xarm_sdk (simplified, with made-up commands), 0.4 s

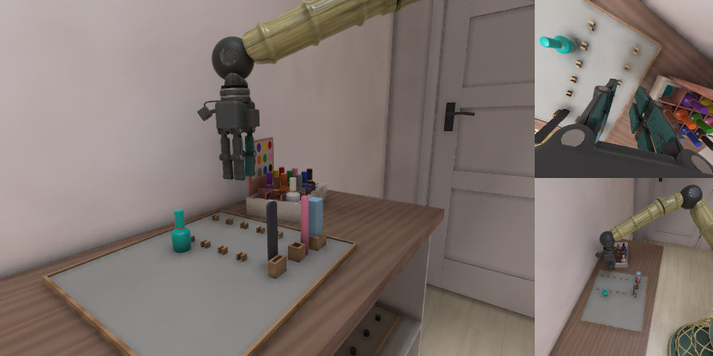R 774 -427 142, 0 -1 -100, 0 -100 1, 31. Camera 433 110 256, 44 -87 -21, -90 -44 -3
arm.set_servo_cartesian([773.9, -426.6, 141.8, 179.7, 0.1, 0.0])
arm.set_gripper_position(238)

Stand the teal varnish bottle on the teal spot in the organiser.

arm.set_servo_cartesian([799.9, -334.8, 141.6, 179.9, -0.1, 0.1])
